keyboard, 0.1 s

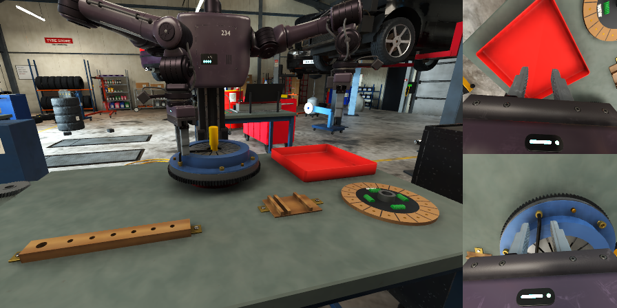R -136 168 596, 0 100 0, -47 0 88, 33. L 351 90 740, 0 100 0, -45 0 -89, 37. Base. Camera 1135, 0 29 96, 100 1 0

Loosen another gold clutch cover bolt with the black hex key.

R> x33
